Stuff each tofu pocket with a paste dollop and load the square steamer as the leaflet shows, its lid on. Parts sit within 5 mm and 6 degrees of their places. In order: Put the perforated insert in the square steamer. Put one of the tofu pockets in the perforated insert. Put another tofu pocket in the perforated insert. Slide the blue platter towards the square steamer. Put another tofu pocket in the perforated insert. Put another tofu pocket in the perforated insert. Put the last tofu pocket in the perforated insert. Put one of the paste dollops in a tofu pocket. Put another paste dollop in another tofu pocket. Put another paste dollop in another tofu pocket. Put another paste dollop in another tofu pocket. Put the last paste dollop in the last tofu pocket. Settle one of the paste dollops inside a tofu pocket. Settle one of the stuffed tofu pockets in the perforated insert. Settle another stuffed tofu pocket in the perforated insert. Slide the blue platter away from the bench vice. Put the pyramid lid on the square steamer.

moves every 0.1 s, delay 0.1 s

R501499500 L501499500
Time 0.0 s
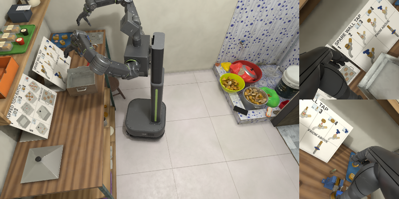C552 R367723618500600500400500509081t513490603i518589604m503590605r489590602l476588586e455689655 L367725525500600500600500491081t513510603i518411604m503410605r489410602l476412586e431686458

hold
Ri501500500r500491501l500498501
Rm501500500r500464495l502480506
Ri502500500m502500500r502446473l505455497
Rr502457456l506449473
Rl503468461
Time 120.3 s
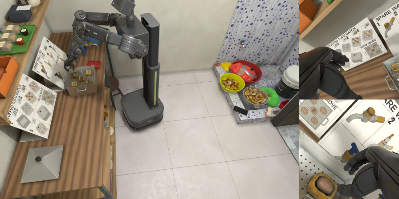C552 R337781548500600500402500480028t513519605i520560605m505560605r492534555l482532550e364710624 L383705503500600500591500542081t513510603i518411604m503410605r489410602l476412586e472665477

hold
hold
R499499510500499500500e500498507
R497499521t500498500i500501500m500501500e501495518
R494499537499499501500e502494534
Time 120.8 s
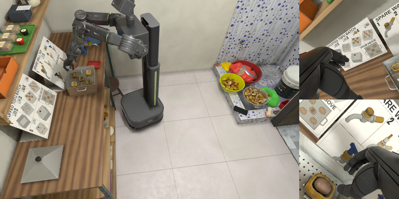C552 R336780548500600500402500480028t513519605i520560605m505560605r492534555l482532550e365710625 L383705502500600500591500542081t513510603i518411604m503410605r489410602l476412586e472665477

R492499549499498501500
R489498559499498502500
R488498565
R488499568500498502500
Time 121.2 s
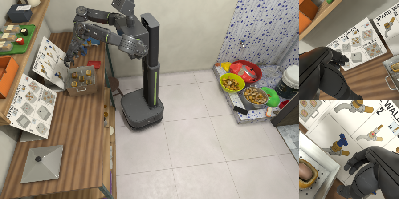C552 R334780562498600499402498478031t513517605i520561605m505561605r492534555l482532550e366708639 L383705502500600500591500542081t513510603i518411604m503410605r489410602l476412586e472665477

R488499569500498502500e522503562
R488498569500497502500e527504561
R488498569499498502500e532510561
R488498569499498502500e536516559
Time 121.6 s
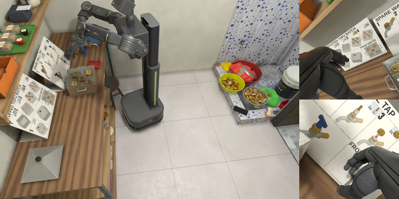C552 R329780585496600498403496476031t513517605i520561605m505561605r492534555l482532550e373710660 L383705503500600500591500542081t513510603i518411604m503410605r489410602l476412586e472665477

R488499570499498502500
R488499570500498502500
R488498569500498502500
R488498568500498502500
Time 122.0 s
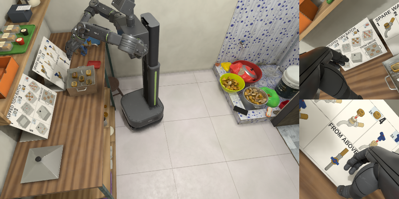C552 R325780608494600497404493473031t513517605i520561605m505561605r492534555l482532550e386715679 L383705503500600500591500542081t513510603i518411604m503410605r489410602l476412586e472665477

R487498569499498502500
R488498569499498502500
R488498569499498502500
R488498569500498502500
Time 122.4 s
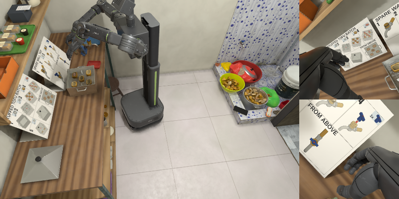C552 R321779631492600495405491471031t513517605i520561605m505561605r492534555l482532550e399719691 L383705503500600500591500542081t513510603i518411604m503410605r489410602l476412586e472665477

R489498569500498502500e526511512
R492501569500499502500e524512511
R498504569500500501500
R507509567500503500500
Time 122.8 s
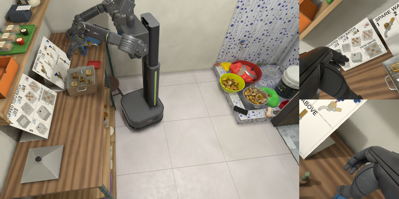C552 R317779654491599494406489468031t513517605i520561605m505561605r492534555l482532550e409723696 L383705503500600500591500542081t513510603i518411604m503410605r489410602l476412586e472665477

R516514564501506499500
R525519560502509498500
R531523557502511497500e531513508
R534525555503512496500
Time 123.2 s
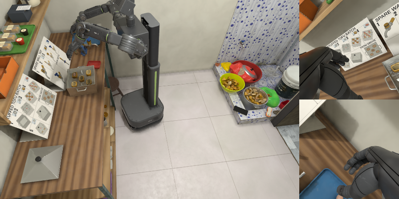C552 R320783676491599495404490473031t513517605i520561605m505561605r492534555l482532550e418726699 L383705503500600500591500542081t513510603i518411604m503410605r489410602l476412586e472665477

R536526553502512496500
R536526553502512496500
R536526553502512496500
R534524550502511496500e523508502
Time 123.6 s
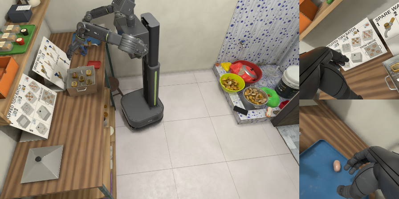C552 R332792694495600498401494487031t513517605i520561605m505561605r492534555l482532550e428730701 L383705503500600500591500542081t513510603i518411604m503410605r489410602l476412586e472665477

R532522546501511496500
R526517537501509497500
R519512527501507498500
R512507516
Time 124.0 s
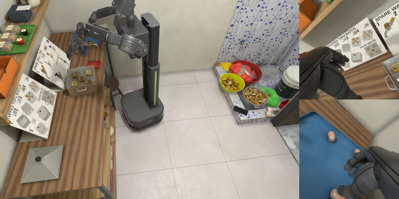C552 R342800709499600499400499499031t513517605i520561605m505561605r492534555l482532550e435732702 L383705503500600500591500542081t513510603i518411604m503410605r489410602l476412586e472665477

hold
hold
hold
hold
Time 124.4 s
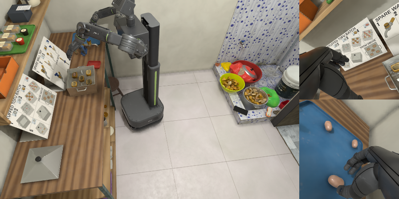C552 R345802714500600500400500502031t513517605i520561605m505561605r492534555l482532550e437733702 L383705503500600500591500542081t513510603i518411604m503410605r489410602l476412586e472665477

hold
hold
R501498498
hold
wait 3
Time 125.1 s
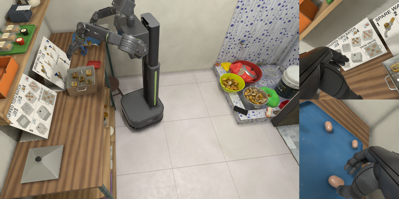C552 R345802713500600500400500502031t513517605i520561605m505561605r492534555l482532550e437732702 L383705503500600500591500542081t513510603i518411604m503410605r489410602l476412586e472665477

R501501499500494500500
R502503499500489500500
R502508499500483500500
R501512498500482500500
R501516498500485500500
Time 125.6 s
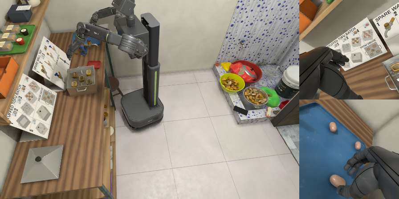C552 R345803713500600500400500492031t513517605i520561605m505561605r492534555l482532550e436734701 L383705503500600500591500542081t513510603i518411604m503410605r489410602l476412586e472665477

R501516498
R501512499500496500500
hold
hold
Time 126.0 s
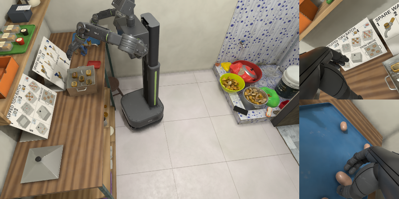C552 R345808713500600500402500479031t513517605i520561605m505561605r492534555l482532550e434738700 L383705503500600500591500542081t513510603i518411604m503410605r489410602l476412586e472665477

Rt500504500i500498500m500497500
Rt500506500i500495500m500495500
Rt500506500m500495500
Rt500505500i500495500m500495500
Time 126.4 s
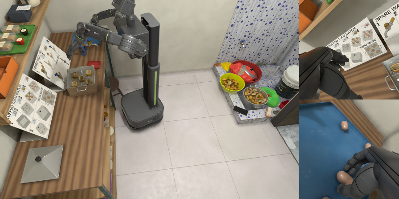C552 R345809713500600500402500479026t513520605i520559605m505559605r492534555l482532550e433738700 L383705503500600500591500542081t513510603i518411604m503410605r489410602l476412586e472665477

Rt500505500i500495500m500495500
Rt500503500i500495500m500495500
Rt500503499i500499500m500499500
Rt500505498m500499499r500500499l500501499
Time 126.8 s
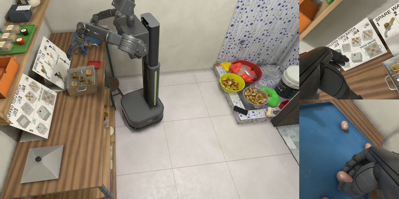C552 R345809713500600500402500479018t513524605i520554606m505554606r492534555l482532550e433738700 L383705503500600500591500542081t513510603i518411604m503410605r489410602l476412586e472665477

R502497500r500500498
R501490499t500506499i499497499m500497499l500500498
R501480497i499496499m500496499r500500498l500500498
R499466491501500501500
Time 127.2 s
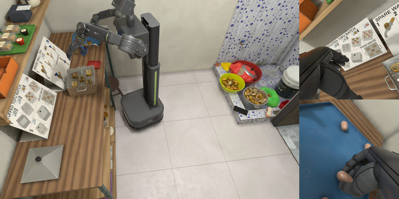C552 R345808713500600500402500479017t513525604i520555606m505554605r492534554l482533548e434738700 L383705503500600500591500542081t513510603i518411604m503410605r489410602l476412586e472665477

R496455484e510485504
R492449472502501502500e509483504
R489448461502502502500e505485503
R486453450502502503500e499485502
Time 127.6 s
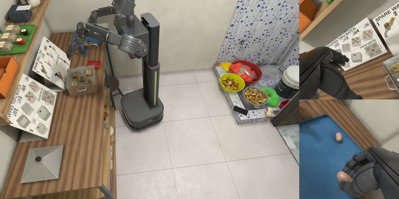C552 R344796708499600501402499479016t513525605i520553605m505553605r492534552l482533547e437733702 L383705503500600500591500542081t513510603i518411604m503410605r489410602l476412586e472666477

R483460443502502503500
R481467439503501503500
R481473436503502504500
R481477434503501504500
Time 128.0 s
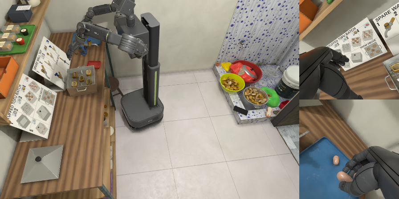C552 R338782691496600504402497482016t513525605i520553605m505553605r492534552l482533547e435728702 L383705503500600500591500542081t513510603i518411604m503410605r489410602l476412586e471665477

R482480432503501504500e466495495
R485483430e462495493
R487485429502500502500e457493490
R491487429502499501500e455490487
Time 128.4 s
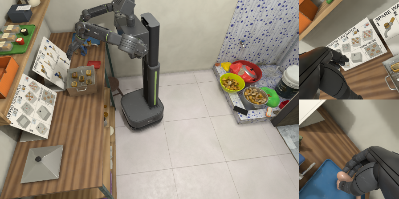C552 R331775669493599509402494483015t513525605i520553605m505553605r492534552l482533547e425726701 L383705503500600500591500542081t513510603i518411604m503410605r489410602l476412586e472665477

R495489429502498500500
R499491428501497499500
R503493428501496497500
R508496428500494496500
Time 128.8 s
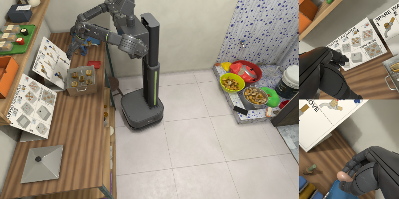C552 R328771646493599511402495481015t513525605i520553605m505553605r492534552l482533547e410722697 L383705503500600500591500542081t513510603i518411604m503410605r489410602l476412586e472665477

R513498428500493495500
R518500430500492494500
R521502431500491493500e458487465
R524503432500492493500e459487463
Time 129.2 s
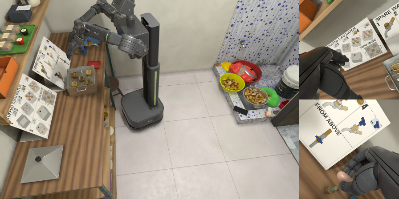C552 R331771622497599511403500474015t513525605i520553605m505553605r492534552l482533547e395718688 L383705503500600500591500542081t513510603i518411604m503410605r489410602l476412586e472665477

R526504432499492493500e460485457
R527505433499494494500e462489455
R528505434499495495500e464491451
R529504434499497496500
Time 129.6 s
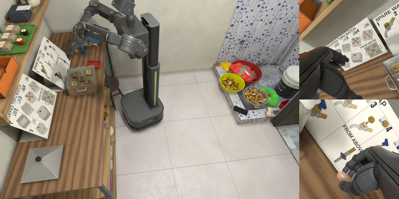C552 R339772600504599511406508466015t513525605i520553605m505553605r492534552l482533547e381714675 L383705503500600500591500542081t513510603i518411604m503410605r489410602l476412586e472665477

R530504434498498497500e469490442
R532504434497499498500e473482436
R532503435497501499500e478476432
R533503436497503500500e484472426
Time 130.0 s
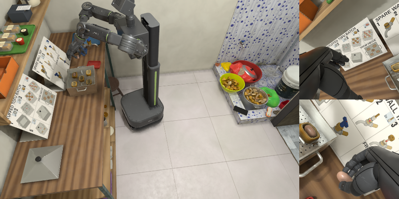C552 R348774578508599510408511463015t513525605i520553605m505553605r492534552l482533547e371710656 L383705503500600500591500542081t513510603i518411604m503410605r489410602l476412586e472665477

R533503437497505501500e490474422
R534503437496506502500e498472417
R534503437496507503500e505475416
R535504438496508504500e514478413
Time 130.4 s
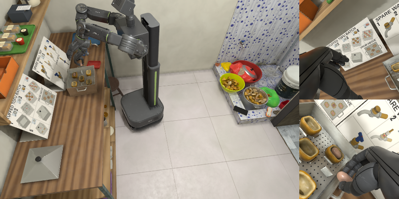C552 R359775556507600507406509467015t513525605i520553605m505553605r492534552l482533547e366701631 L383705503500600500591500542081t513510603i518411604m503410605r489410602l476412586e472665477

R534505439496508505500e518489419
R533506442496508504500e519501428
R531507447496507504500e522505435
R525509458497506503500e522503447
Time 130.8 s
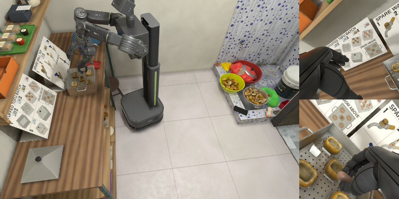C552 R369777535503600503403503476015t513525605i520553605m505553605r492534552l482533547e371696604 L383705502500600500591500542081t513510603i518411604m503410605r489410602l476412586e472665477

R518510470498504502500e519503460
R510507484
R505503494499501501500
hold
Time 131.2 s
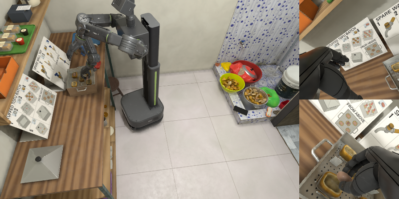C552 R376780523500600501402500482015t513525605i520553605m505553605r492534552l482533547e377697588 L383705502500600500591500542081t513510603i518411604m503410605r489410602l476412586e472665477

hold
hold
hold
hold
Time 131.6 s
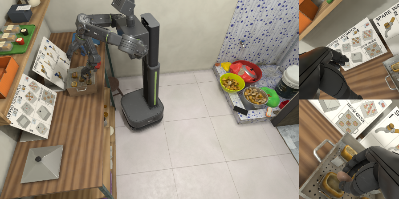C552 R376781522500600500402500482015t513525605i520553605m505553605r492534552l482533547e378697588 L383705502500600500591500542081t513510603i518411604m503410605r489410602l476412586e472665477

hold
R500500503
hold
R500500503
hold
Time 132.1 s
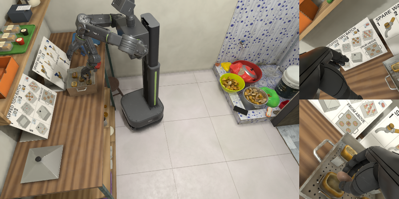C552 R376781523500600500402500482015t513525605i520553605m505553605r492534552l482533547e378697588 L383705502500600500591500542081t513510603i518411604m503410605r489410602l476412586e472665477

hold
hold
R500507501
R500515501e496516498
R500520501500500499500
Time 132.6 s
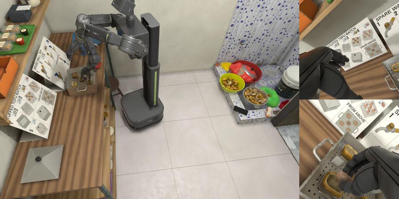C552 R376782523500600500402500482015t513525605i520553605m505553605r492534552l482533547e378698588 L383705502500600500591500542081t513510603i518411604m503410605r489410602l476412586e472665477

R500518501t501504499i500499499m500498499r500501499
R500512502t500501500i500499500m500499500r500500499
Rt500499500i500501500m500501500r500499500
Rt500499500i500501500m500502500r500500501
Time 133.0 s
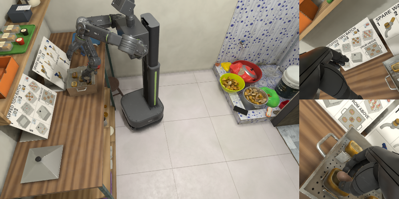C552 R376788523501600500402501482016t513525605i520554605m505553605r492534552l482533547e376703587 L383705502500600500591500542081t513510603i518411604m503410605r489410602l476412586e472665477

Rt500498500i500502500m500502500
Rt500498500i500503500m500503500
Rt500494500i500506500m500505500l500500501
Ri500504500m500505500r500500502
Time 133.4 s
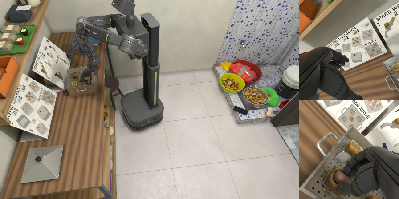C552 R376788523501600500402501482022t513522605i520556605m505556605r492534553l482533547e376703587 L383705502500600500591500542081t513510603i518411604m503410605r489410602l476412586e472665477

R501499501t500497500l500500501
Rl500500501
R501498501r500500501l500500501
R499494502l500500501
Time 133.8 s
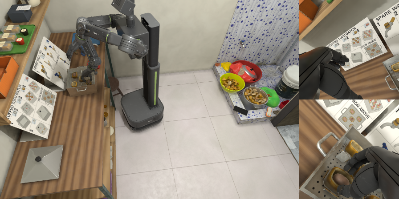C552 R376788523501600500402501482029t513518605i520560605m506560606r492534554l482533548e376703587 L383705502500600500591500542081t513510603i518411604m503410605r489410602l476412586e472665477

R498488503r500500501
R494483506l501500501
R490481508
R487484510
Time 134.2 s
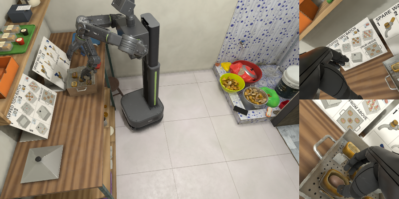C552 R375784524500600500402500482029t513518605i520560605m506560606r492534555l482533549e376702589 L383705502500600500591500542081t513510603i518411604m503410605r489410602l476412586e472665477

R487488510
R491493508
hold
hold
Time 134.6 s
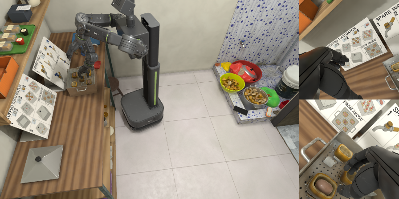C552 R371780526501600500402501482029t513518605i520560605m506560606r492534555l482533550e374699593 L383705502500600500591500542081t513510603i518411604m503410605r489410602l476412586e472665477

hold
R496499510500501501500
R490499520500503500500t500499500i500501500m500501500e495495514
R481498534500506500500e491493526
R475498545500509500500i500501500e489492535
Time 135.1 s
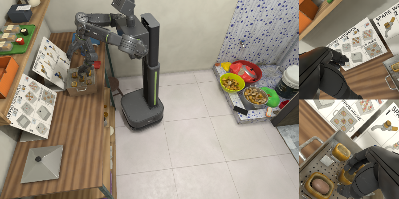C552 R370780529500600500401500483030t513518605i520560605m506561606r492534555l482533550e373698596 L383705502500600500591500542081t513510603i518411604m503410605r489410602l476412586e472665477

R470498554500511500500e488493544
R468498560500512500500e489494549
R467498563500512500500e491494553
R467498564500512500500e494494554
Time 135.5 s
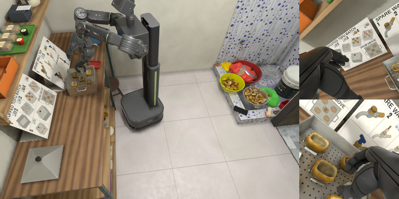C552 R360780545500600500400500494031t513518605i520561605m506561606r492534555l482533550e370695609 L383705502500600500591500542081t513510603i518411604m503410605r489410602l476412586e472665477

R468498565501512500500
R468498565501512500500
R469498565501513500500
R469498566501513500500e506501555
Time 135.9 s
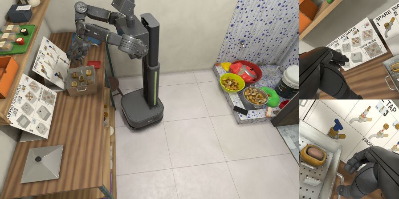C552 R349779566500600499400500507031t513518605i520561605m506561606r492534555l482533550e368694628 L383705502500600500591500542081t513510603i518411604m503410605r489410602l476412586e472665477

R470498566501513501500e509501553
R471498566500512501500
R472498565500512501500e514513557
R473498566500512500500e516520555
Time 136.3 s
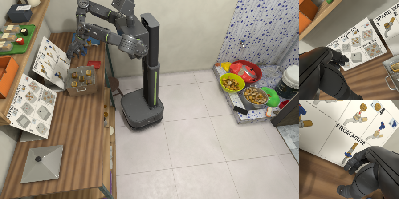C552 R339779587500600499402500522031t513518605i520561605m506561606r492534555l482533550e371695647 L383705503500600500591500542081t513510603i518411604m503410605r489410602l476412586e472665477

R474498567501513500500e519526556
R475498568501513500500e522526552
R476498568501513501500e524527547
R478498568501512501500e526526543
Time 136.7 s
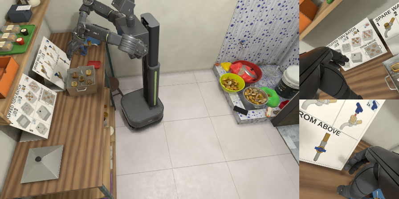C552 R330778609501600499406501535031t513518605i520561605m506561606r492534555l482533550e377702666 L383705503500600500591500542081t513510603i518411604m503410605r489410602l476412586e472665477

R480498569501512501500e528527540
R482498569501512500500e527525534
R484498570501513500500e527523530
R486498570501513500500
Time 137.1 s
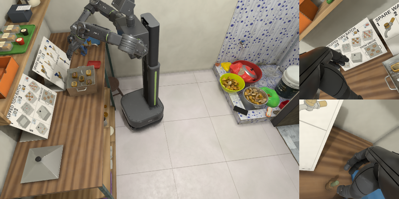C552 R323778632500600499412501548031t513518605i520561605m506561606r492534555l482533550e387711680 L383705503500600500591500542081t513510603i518411604m503410605r489410602l476412586e472665477

R488500570501513501500
R489503570500512501500
R489509570500512501500
R489514568500512501500
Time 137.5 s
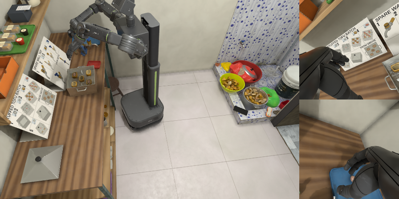C552 R318778656500600500420501560031t513518605i520561605m506561606r492534556l482533550e396717688 L383705503500600500591500542081t513510603i518411604m503410605r489410602l476412586e472665477

R490523564501511500500
R491532559501510500500
R492540547501508500500
R494545534501506501500e487507491 Le500500500
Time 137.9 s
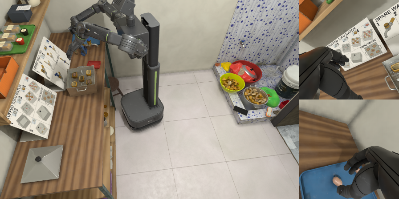C552 R315785678501600499429501570031t513518605i520561605m506561606r492534556l482533550e399720690 L383705503500600500591500542081t513510603i518411604m503410605r489410602l476412586e472665477

R497542519
R500534508501502501500
R500521502
hold
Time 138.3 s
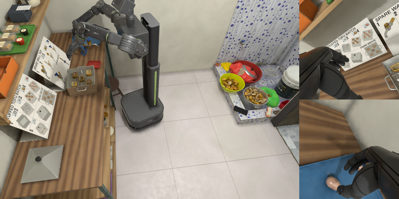C552 R313799687501600500433501574031t513518605i520561605m506561606r492534556l482533550e395722688 L382705503500600500591500542081t513510603i518411604m503410605r489410602l476412586e472665477

R501502499
hold
hold
hold
